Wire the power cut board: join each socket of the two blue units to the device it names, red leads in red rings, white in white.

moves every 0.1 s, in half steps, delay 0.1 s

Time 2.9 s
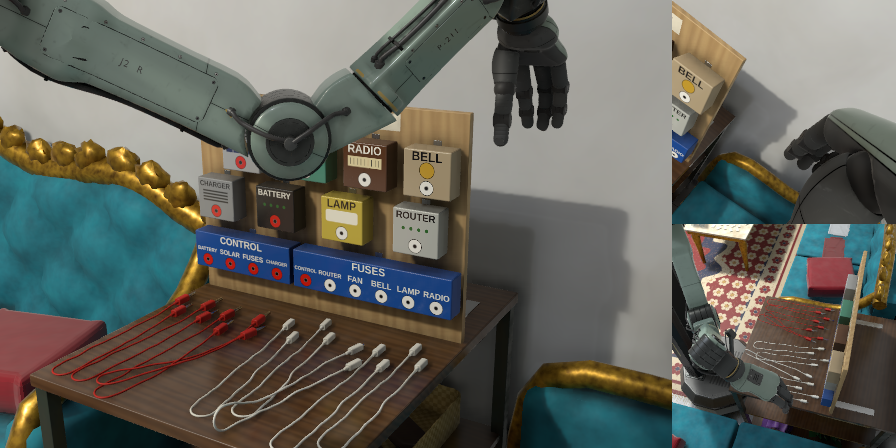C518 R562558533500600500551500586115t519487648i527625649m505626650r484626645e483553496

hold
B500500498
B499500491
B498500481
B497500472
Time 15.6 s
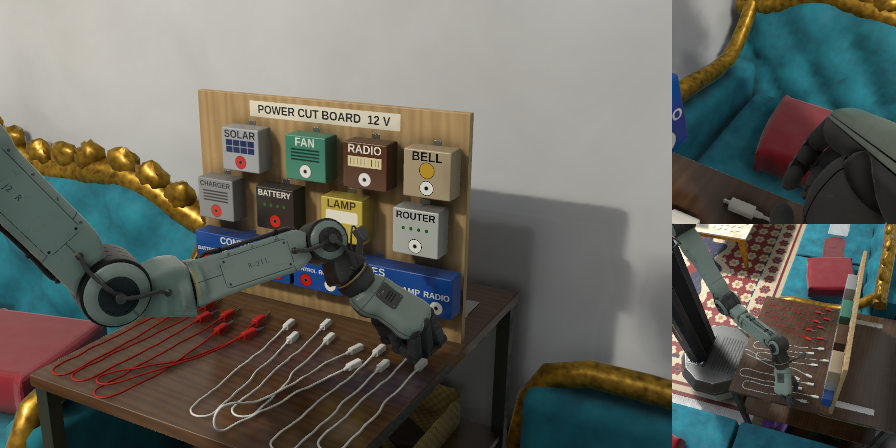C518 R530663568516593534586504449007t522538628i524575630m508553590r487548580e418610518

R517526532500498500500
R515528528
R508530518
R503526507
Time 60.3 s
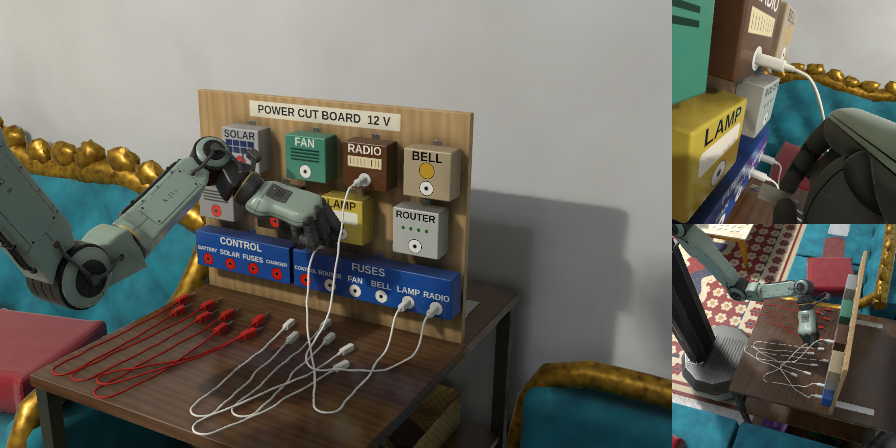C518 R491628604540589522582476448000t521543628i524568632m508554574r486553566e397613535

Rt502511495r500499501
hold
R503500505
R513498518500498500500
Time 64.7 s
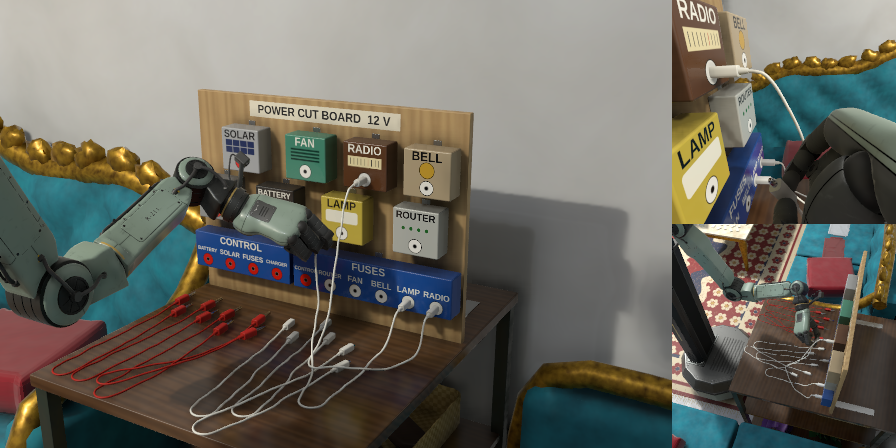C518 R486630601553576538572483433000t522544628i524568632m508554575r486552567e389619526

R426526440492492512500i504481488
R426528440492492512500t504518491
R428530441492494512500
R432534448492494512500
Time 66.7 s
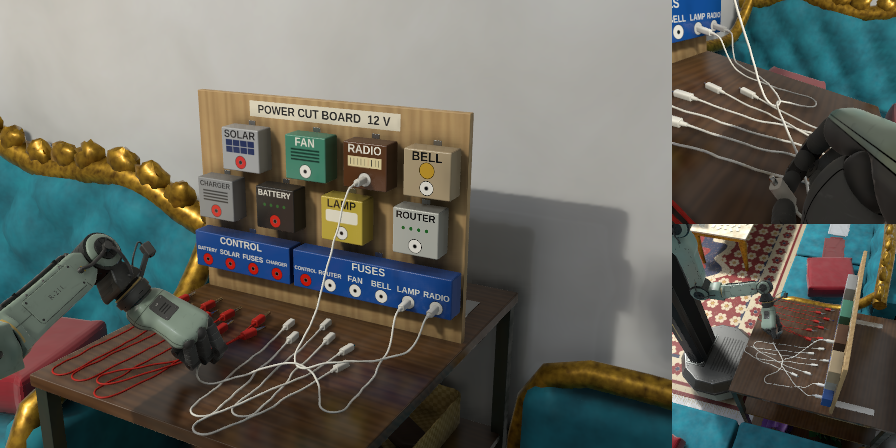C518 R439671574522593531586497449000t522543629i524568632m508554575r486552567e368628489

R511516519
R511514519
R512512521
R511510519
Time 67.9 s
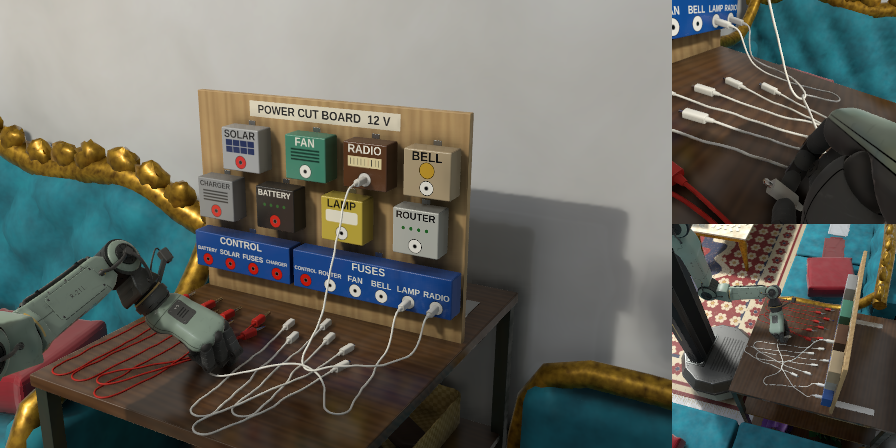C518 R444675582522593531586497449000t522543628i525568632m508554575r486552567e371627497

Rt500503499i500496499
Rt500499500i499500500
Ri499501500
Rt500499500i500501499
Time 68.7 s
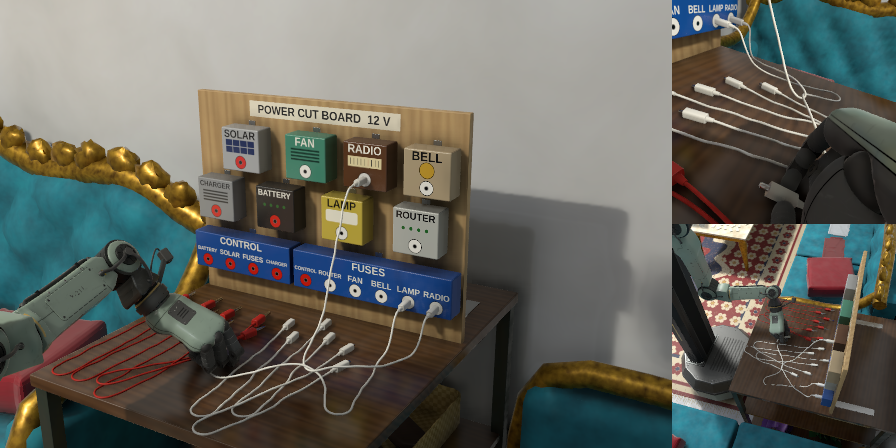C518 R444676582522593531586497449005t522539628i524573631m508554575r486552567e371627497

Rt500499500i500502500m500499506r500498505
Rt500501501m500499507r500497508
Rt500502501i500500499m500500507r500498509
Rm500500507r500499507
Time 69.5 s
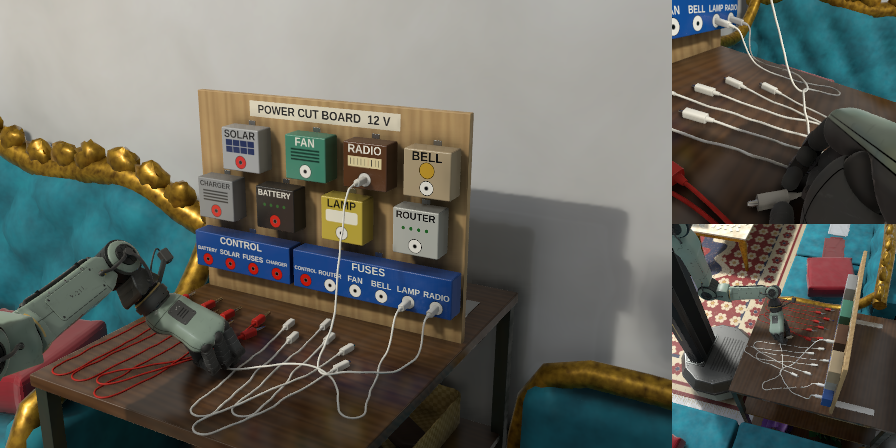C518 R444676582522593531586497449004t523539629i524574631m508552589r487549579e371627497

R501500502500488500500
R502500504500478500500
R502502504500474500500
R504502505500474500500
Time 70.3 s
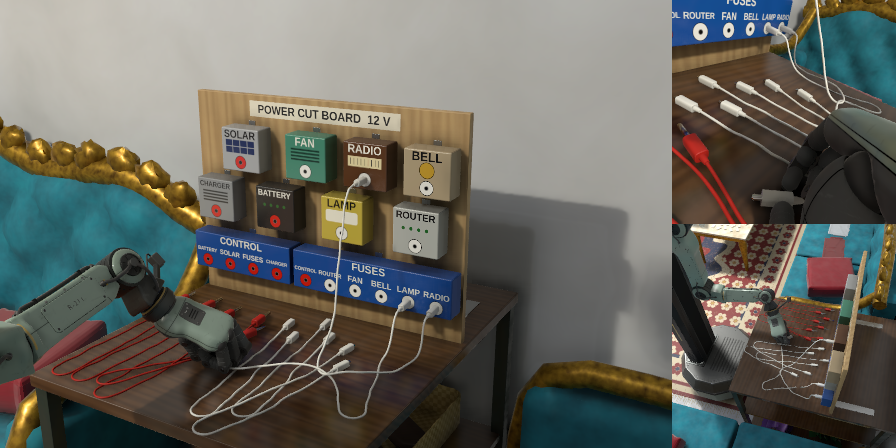C518 R445676584512593536597497477004t523540629i524574631m508552590r487549580e368628490

R500500500
hold
Rt500501500i500498500
Rt500504500i501495500
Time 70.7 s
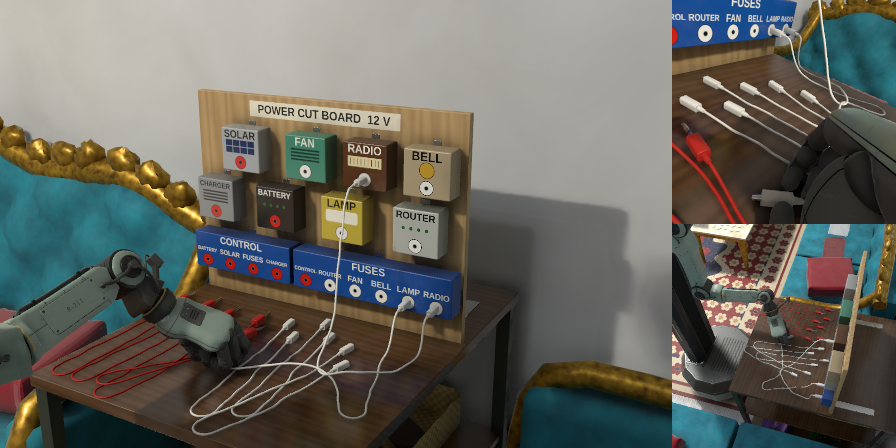C518 R445676584511593536597497477004t523540629i524573631m508552590r487549580e368628490

hold
Rt500504500i501495500
Rt500503498i500497498m500500499r500500499
Rt501511493i502490493m500500497r500500497
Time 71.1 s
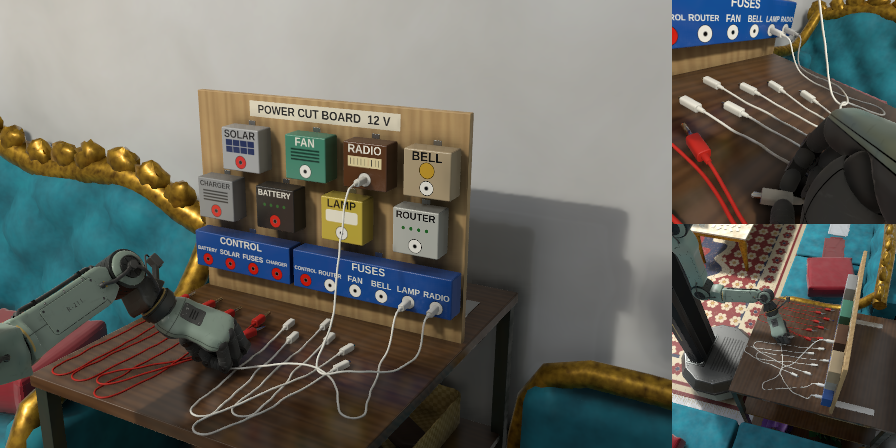C518 R445676584512593536597497477000t523542629i525570631m508552590r487549580e368628490

Rt502518489i503483489m500499496r500500496
Rt503521488i504480488m500500496
Rt502520489m500500496r500500497
Rm500500496r500500497
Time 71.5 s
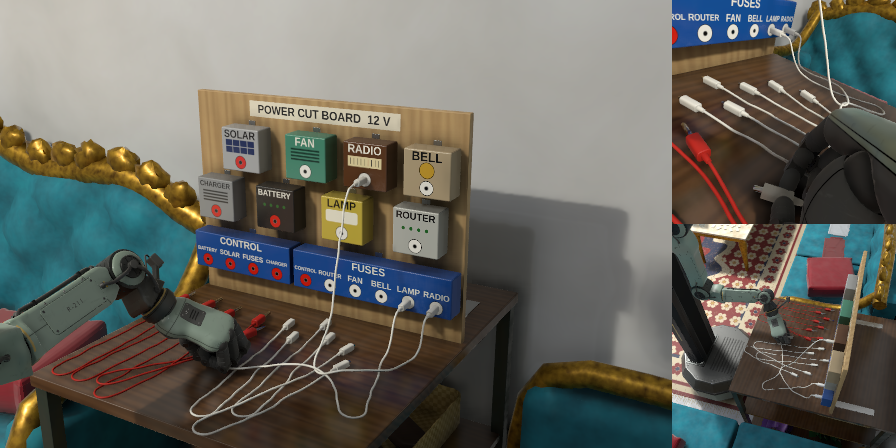C518 R445676584512593536597497477000t524544628i525569630m508552585r487549575e368628490

Rt502520488m500500496r500500497
Rt502521488i504480488m500500496r500501497
hold
Rm500500496r500501497
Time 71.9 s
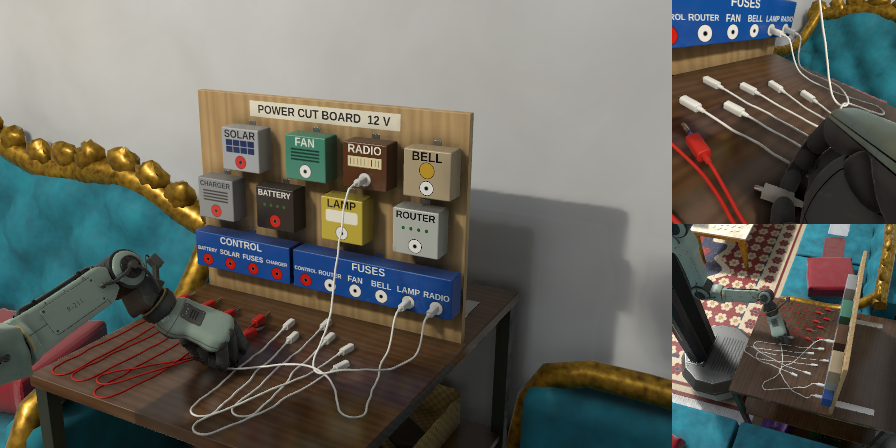C518 R445676584512593536597497477000t523544628i525569631m508552580r487550572e368628490

hold
R500498500m500501497r500501497
R499484498
R499466494
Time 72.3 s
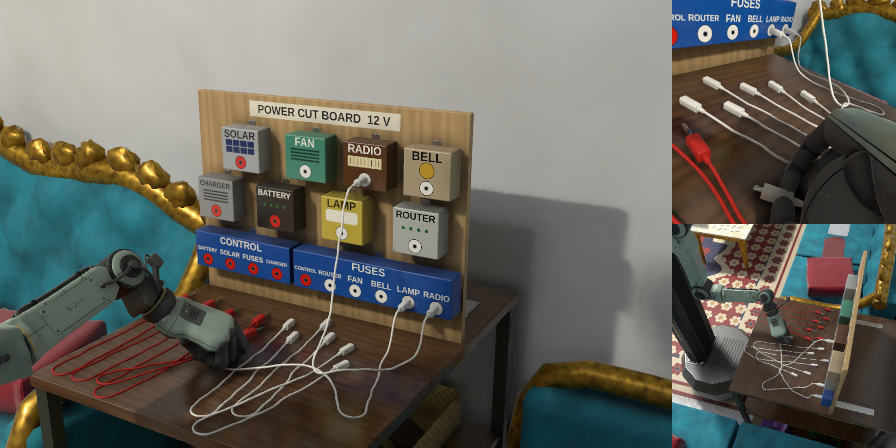C518 R445674584512593536597497477000t523544628i525569631m508553576r486551568e368628489

R505444491499502498500
R515428493499506498500
R537424509499512494500
R558430526498516492500
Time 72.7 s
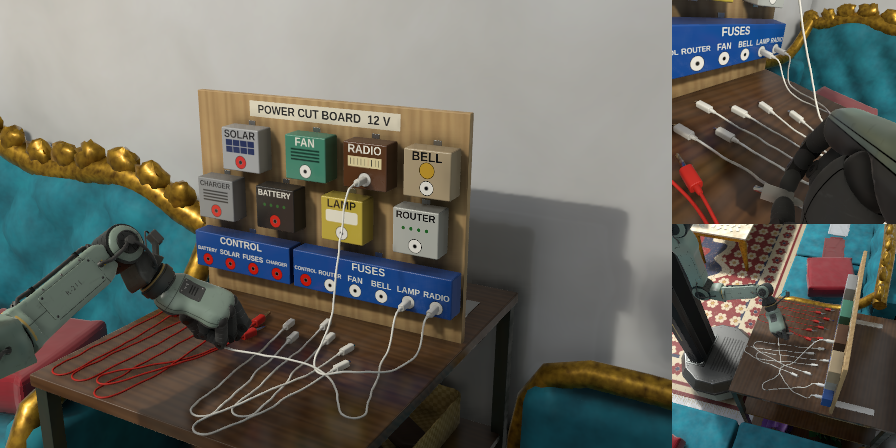C518 R449660583516592535596494473000t523544628i525569631m508553576r487551568e370628493

R567432535498518492500
R567434535498518490500
R566432533499518489500
R565432531499518489500
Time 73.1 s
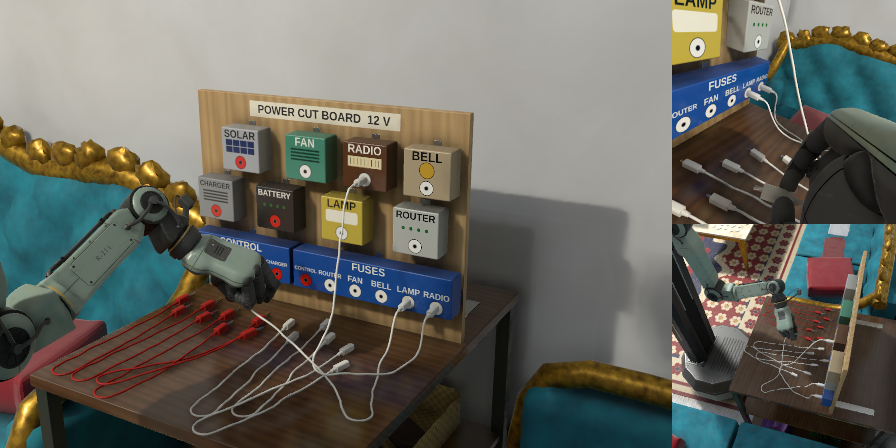C518 R464645590526591532591488460000t523544628i525569631m508553576r487551568e379625510

R566432533499518489500
R567434535499518489500
R566434533499518489500
R565436531499518489500
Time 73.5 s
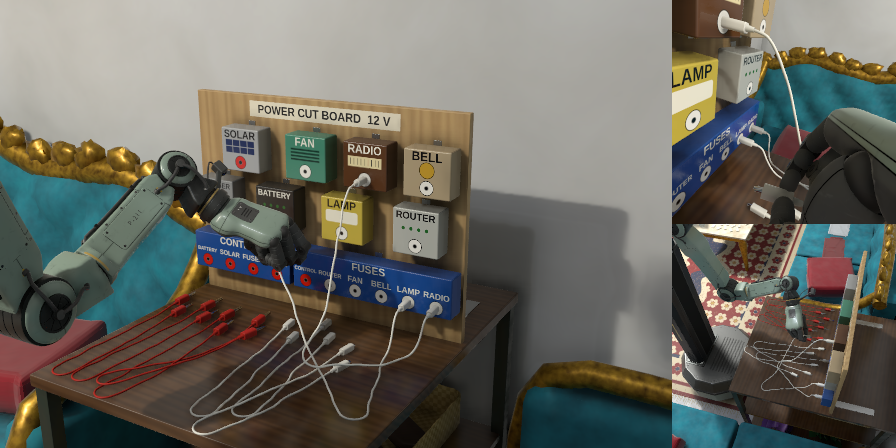C518 R480630598537589527583481448000t523544628i525569631m508553576r487551568e390619526

R558458526498514492500
R549484519500510496500
R533514520
R520534524
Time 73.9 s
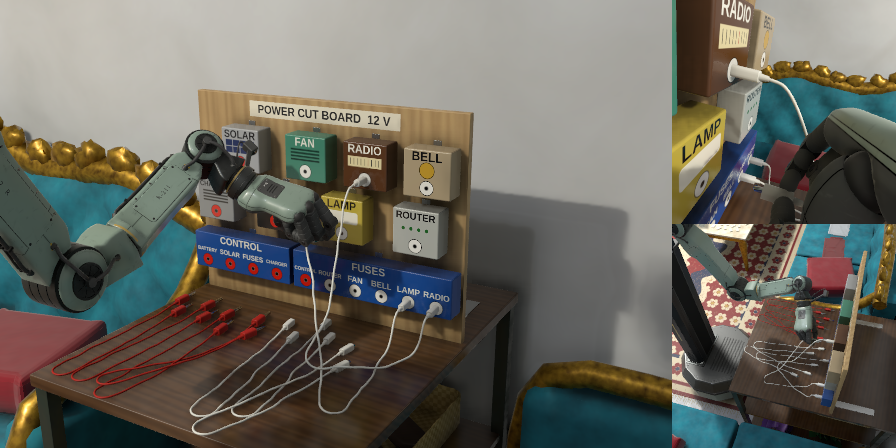C518 R491626603543588523578478441000t523544628i525569631m508553576r487551568e397613535

R508526516
R500508504
hold
R499500498
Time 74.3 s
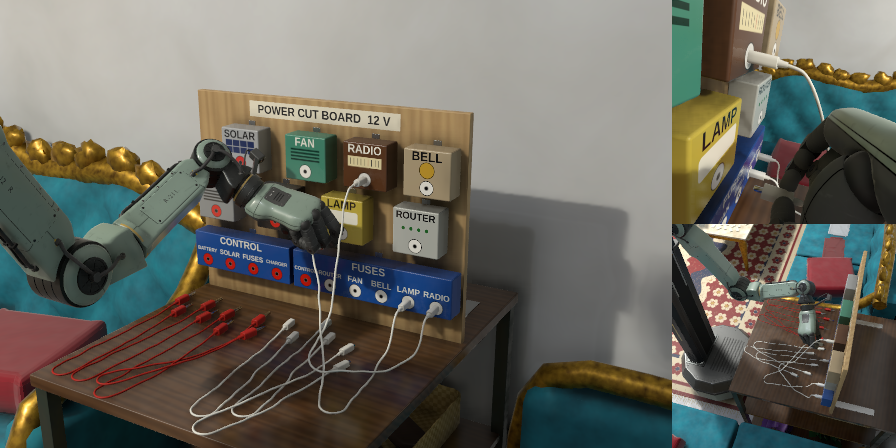C518 R492629604543587523578477442000t523544628i525569631m508553576r487551568e397612536

hold
hold
R510500517
R521500530
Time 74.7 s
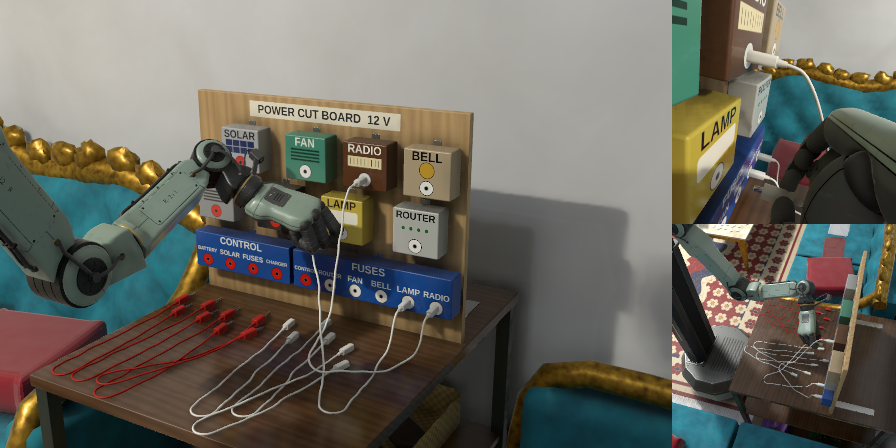C518 R493629606543587523578477442000t523544628i525569631m508553576r487551568e398611537

R521500532500498500500
R517502527
R511500519
R507498510
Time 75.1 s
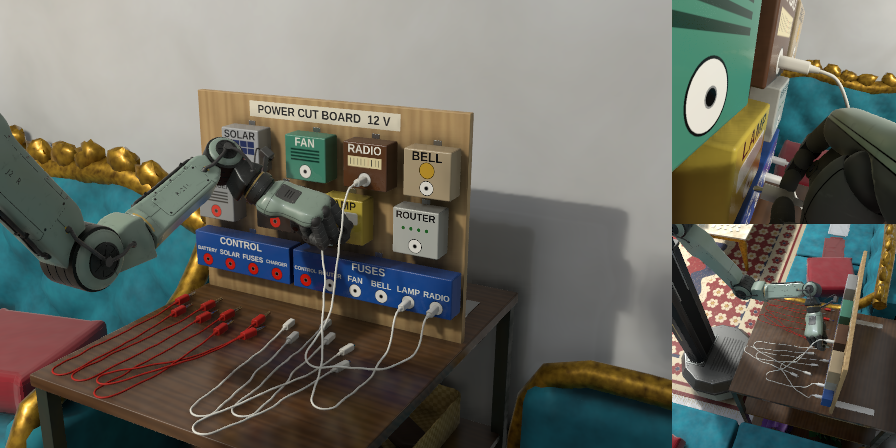C518 R497630612543587523578477442000t523544628i525569631m508553576r487551568e401607542

R506496508
R506496508
R504498509
hold
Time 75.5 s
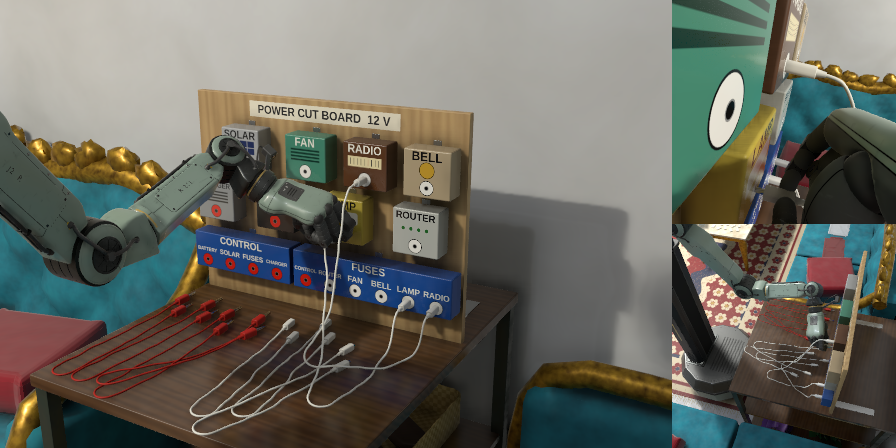C518 R497629613543587524578477442000t522544628i525569631m508553576r487551568e402606543

hold
hold
hold
hold
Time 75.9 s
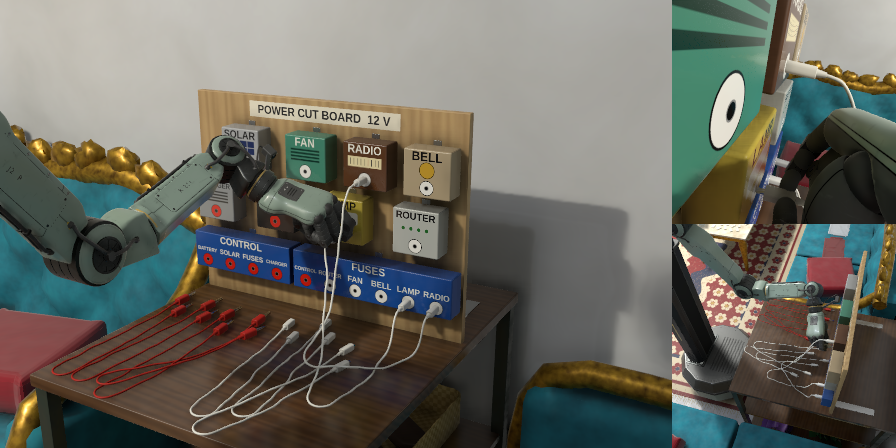C518 R497629613543587524578477442000t522544628i525569631m508553576r487551568e402606543

hold
R497502495
R493502485
R493502485
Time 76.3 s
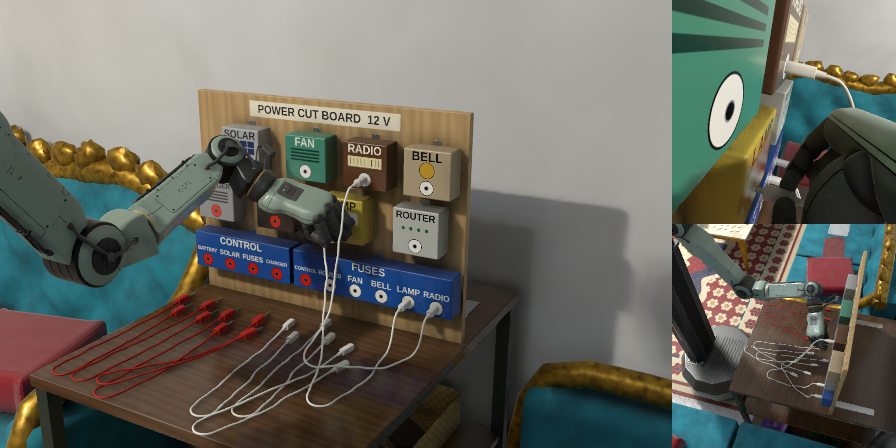C518 R497629612543587524579477442000t522544628i525569631m508553576r487551568e401607542

hold
hold
hold
hold
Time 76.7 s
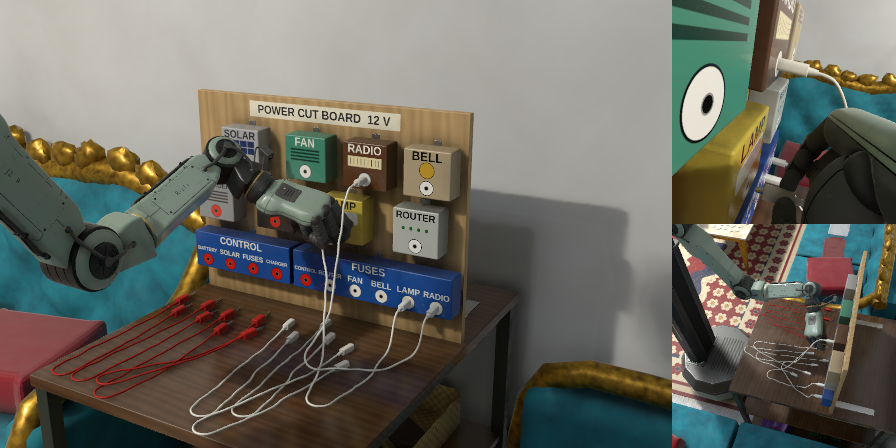C518 R496629611543587524578477442000t522544628i525569631m508553576r487551568e401608541

hold
hold
R503498505501492497500
R504496509502486495500
R506498508500490496500
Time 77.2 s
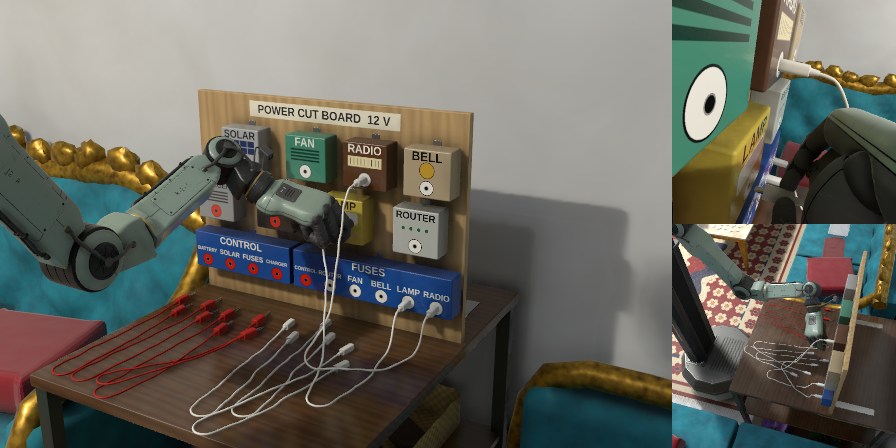C518 R497629612543587526580477445000t522544628i525569631m508553576r487551568e400609540

R506498508
R507498510
R505498511
hold
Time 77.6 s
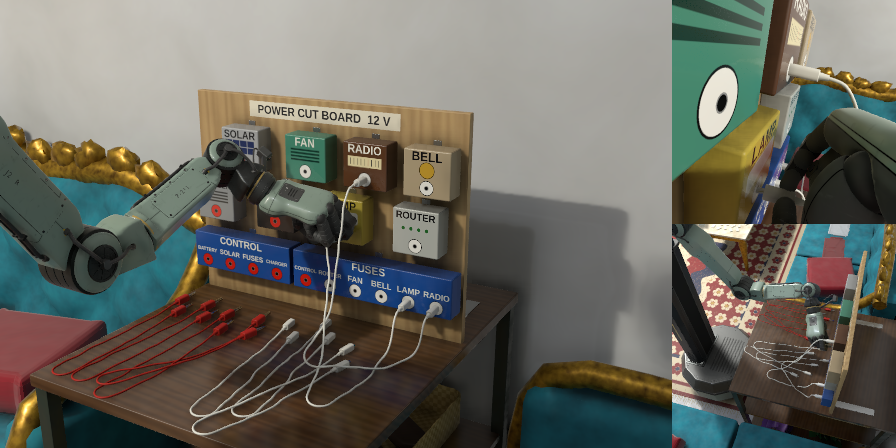C518 R498629613543586527581475448000t522544628i525569631m508553576r487551568e401608541

hold
hold
hold
Rt505521489i504479487m500501500r500501499
hold
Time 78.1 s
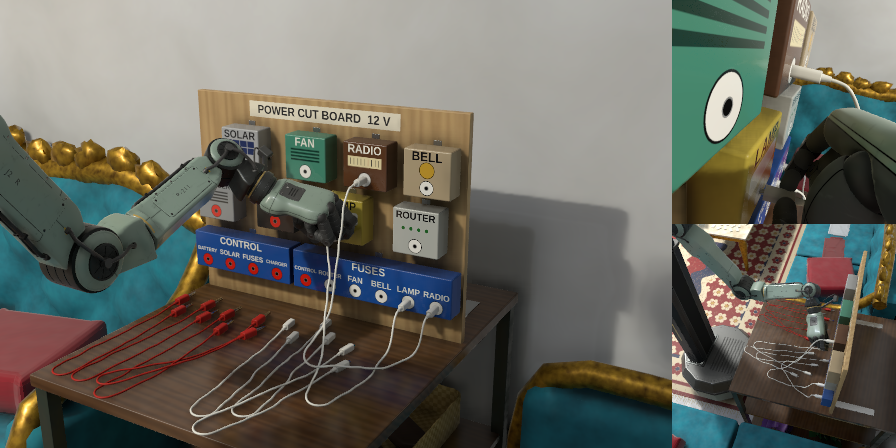C518 R498628614543586527581475448000t522544628i525569631m508553576r487551568e401608541

hold
R501500506511504495500t506523486i505477484
R501500506524510489500
R499498507529514486500
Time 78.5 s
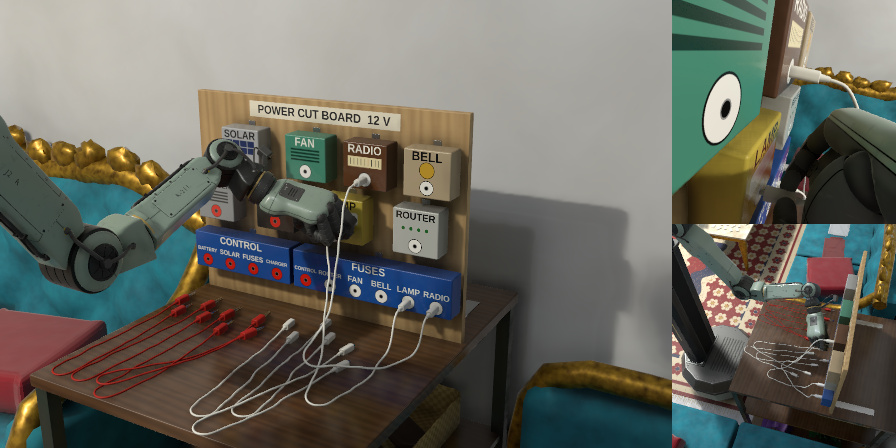C518 R498629614546583531580476444000t522544628i524569631m508554576r486552567e400610539

R499494507530514484500
R501496506521510488500t504524485
R503498505509506496500
R505496511504504498500
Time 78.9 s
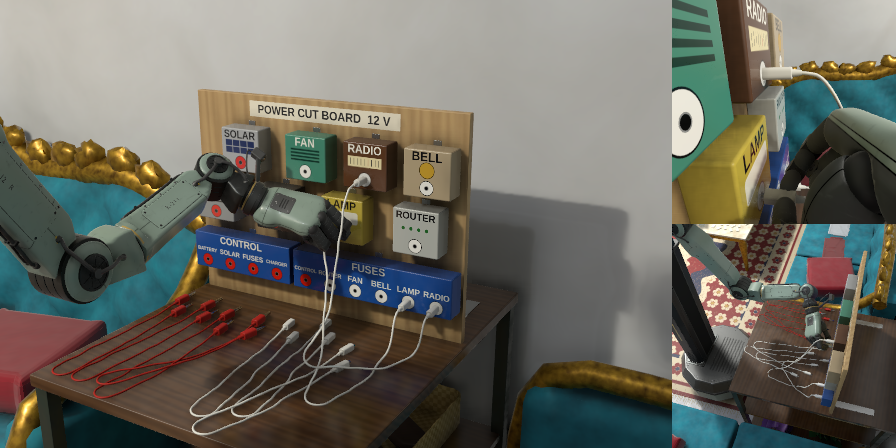C518 R498628615556573540573480434000t522544628i524569631m508554576r486552567e397611538

R511496519502504499500
R516498526502506499500
R518500529500508500500
R515498524
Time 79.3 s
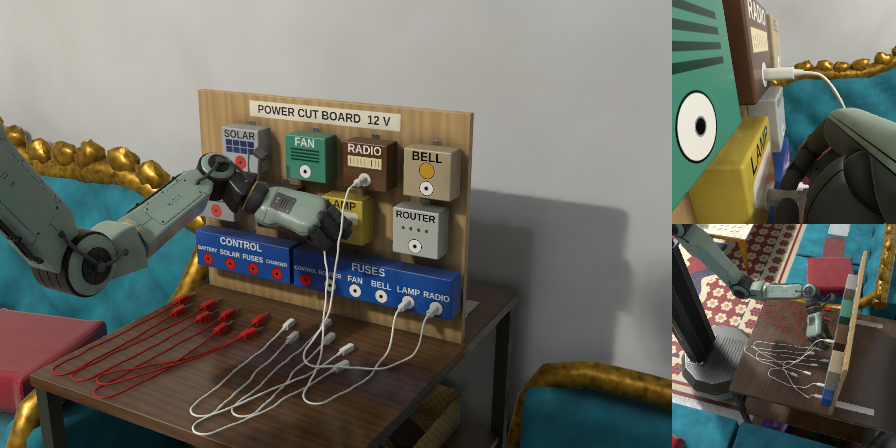C518 R499628617558572538570480431000t518545627i524570631m508554576r486552567e399608542

R511498519t508522488i505476484
hold
hold
R504500509t509521488i505477485
R501500502t508514493i503484490m500499504r500498504
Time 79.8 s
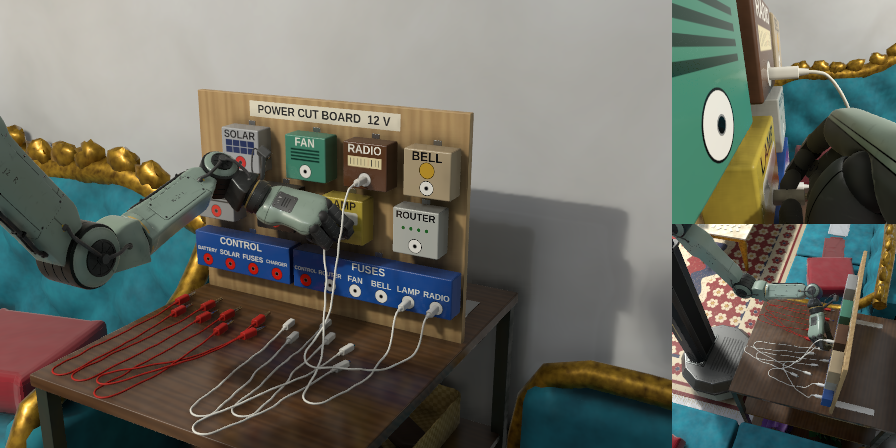C518 R499628618558572537569480430000t516545627i524570632m508554576r486552567e399608542

R501500502t506502499i501495496m500498509r500496508
R498496501500500500500t505495501i499503499m500500509r500498507
R493476490m500500507r500499508
R483460473t503495501i498503499m500500506r500500508
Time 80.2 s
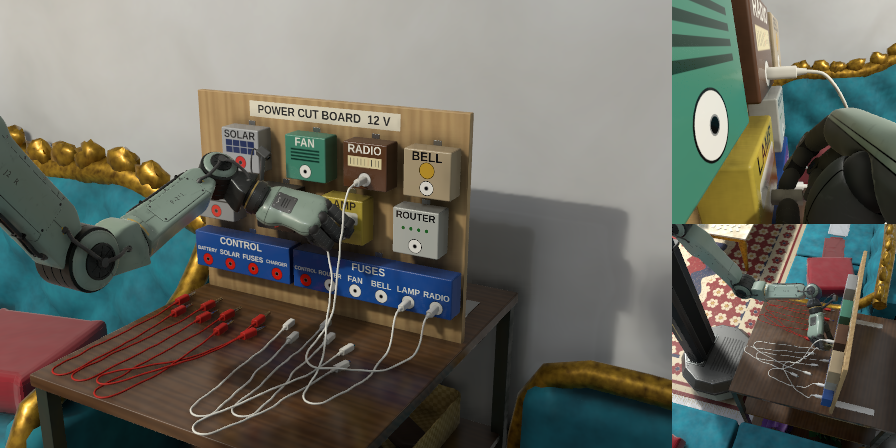C518 R499627617558572538569481431000t521543628i525571631m508553585r487549574e399609541

R470460445t501498501i499501500r500500505
R461470426
R461484412r500500499
R469496409
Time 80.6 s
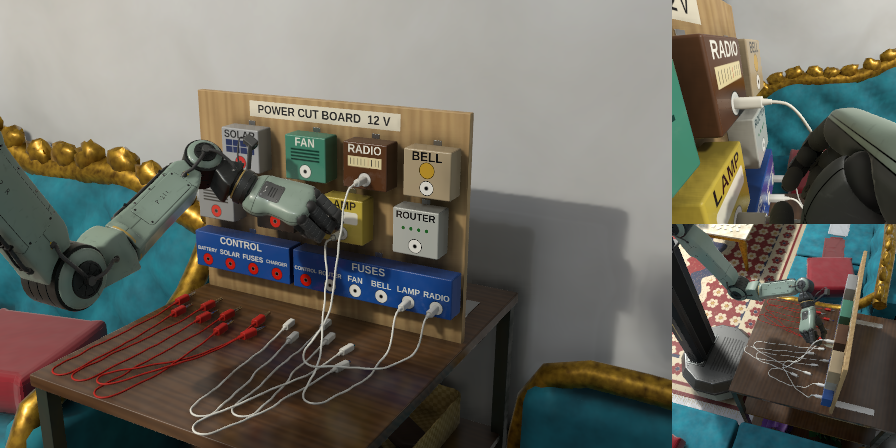C518 R492619604558572538570481431004t523540629i524573630m508552589r487549581e392617530

R478506406
R490516408
R514526412
R534536420
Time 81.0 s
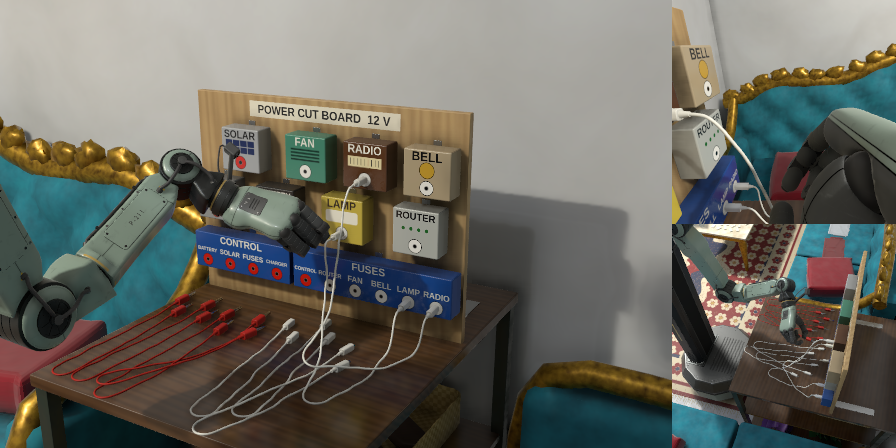C518 R488621584558572538570481431004t523540629i524573631m508552589r487548580e386623514

R543550431
R543558440499502503500
R524570458495502513500
R502580475489504525500
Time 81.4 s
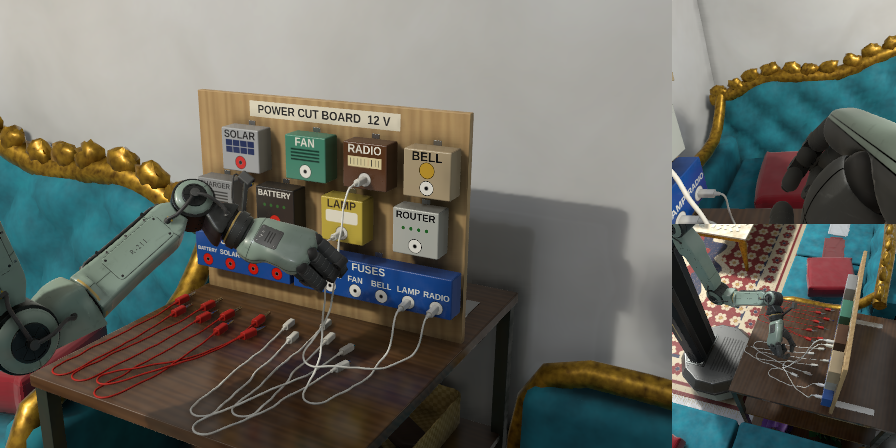C518 R497633569556574537570482431004t523540629i524573631m508552589r487548580e385625507

R486588489488504530500
R481590498488504532500
R487590506488504532500
R494582511488502530500
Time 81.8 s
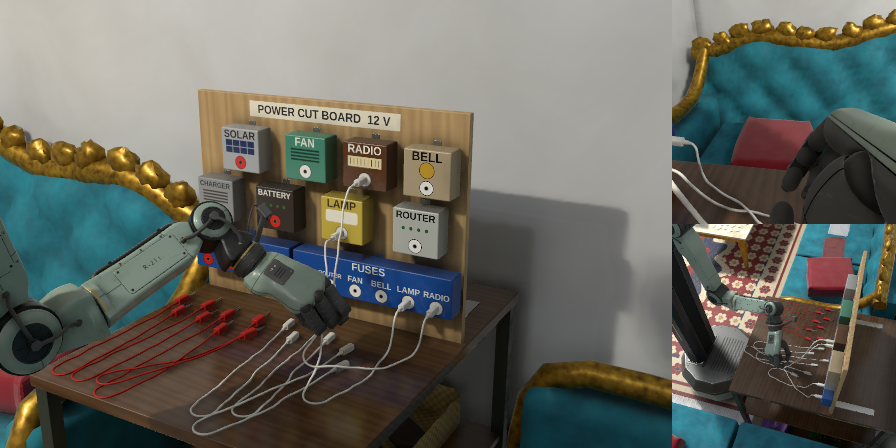C518 R494653567539588529571492430004t523540629i524573631m508552589r487548580e388624510

R498548510493502519500
hold
R497500499
hold
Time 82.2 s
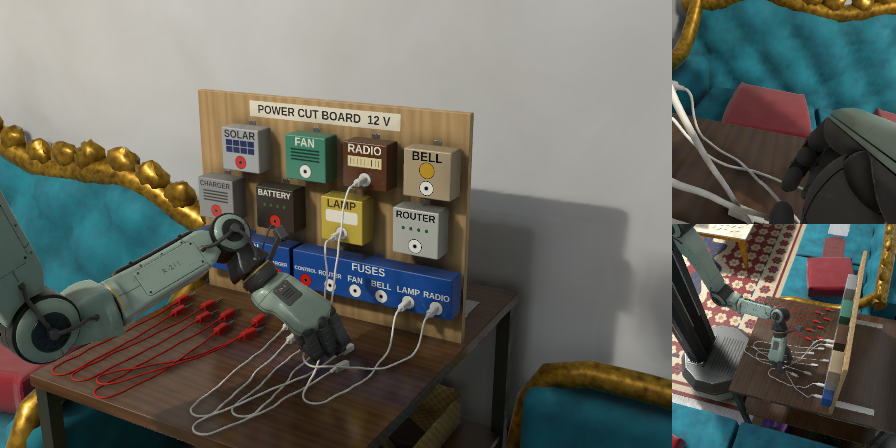C518 R493662568529592525570497429004t523540629i524573631m508552589r487548580e391623512

R504500498
R525502493498498501500
R545504488
R553506495498498501500
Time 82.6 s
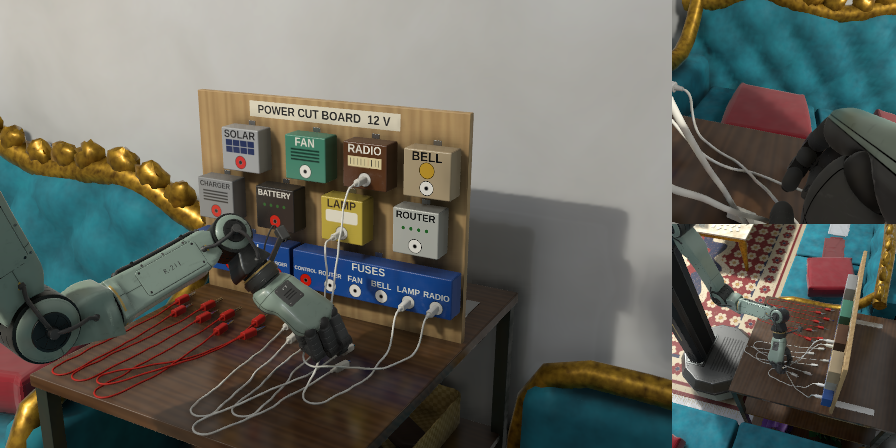C518 R496663567528593525571497430004t523540629i524573631m508552589r487548580e394622513

R551512509
R538520524
R521524532
R496522529
